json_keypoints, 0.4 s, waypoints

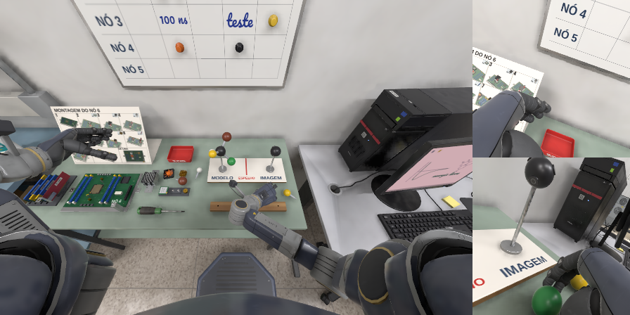R 431 -136 827, 40 -19 -89, 42 -83 37, 34, tips 15 22 124, 24 72 125, 6 71 125, -10 43 56, -22 42 51. L 426 380 1162, 42 -67 -61, -85 -52 -1, 96, tips 15 12 123, 21 -106 124, 4 -106 125, -13 -107 122, -28 -104 102. Base. Head 0 53. Camera 107 1 1513, 61 0 -80, 0 -100 0
{"right": {"points": [382.5, -112.2, 934.4, 419.4, -113.2, 817.0, 442.4, -157.8, 837.0], "thumb": [15.0, 22.3, 124.4], "index": [23.8, 71.6, 125.2], "middle": [6.4, 71.0, 125.1], "ring": [-10.1, 43.0, 55.8], "little": [-22.0, 42.1, 50.7]}, "left": {"points": [375.2, 460.6, 1235.1, 376.3, 349.9, 1160.8, 475.2, 410.6, 1162.5], "thumb": [15.0, 12.0, 123.1], "index": [21.1, -105.6, 124.2], "middle": [4.0, -106.2, 125.3], "ring": [-12.6, -106.9, 121.5], "little": [-28.2, -104.4, 102.2]}, "base": [0.0, 0.0, 0.000], "head": [-0.001, 0.918]}

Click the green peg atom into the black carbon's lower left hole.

{"right": {"points": [382.1, -112.7, 932.8, 422.2, -119.8, 818.3, 438.6, -151.8, 832.6], "thumb": [15.5, 32.3, 122.4], "index": [22.3, 66.5, 124.3], "middle": [6.4, 66.1, 124.2], "ring": [-10.4, 42.4, 56.0], "little": [-21.5, 41.7, 51.0]}, "left": {"points": [374.8, 460.7, 1235.2, 376.1, 350.1, 1160.8, 474.9, 410.7, 1162.7]}, "base": [-0.2, -0.1, 0.000]}
